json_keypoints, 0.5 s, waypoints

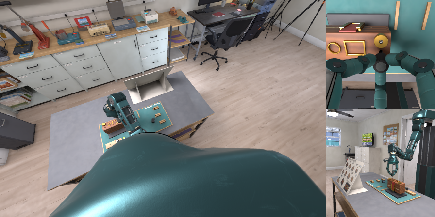R 496 146 171, 0 0 -100, -42 -91 0, 17, tips 0 -17 152, 15 9 152, -15 8 152. Base. Camera 92 -23 858, 46 -18 -87, -35 -94 0
{"arm": {"points": [496.4, 145.2, 291.1, 504.2, 162.6, 171.2, 488.6, 128.7, 171.1], "thumb": [0.0, -16.6, 151.9], "index": [15.1, 8.7, 152.0], "middle": [-14.6, 8.5, 152.1]}, "base": [0.0, 0.0, 0.000]}

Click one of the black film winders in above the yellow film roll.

{"arm": {"points": [496.5, 145.2, 278.6, 501.3, 155.9, 158.7, 491.8, 135.3, 158.6], "thumb": [0.0, 4.2, 139.9], "index": [-10.9, -6.7, 133.9], "middle": [11.1, -6.4, 134.4]}}
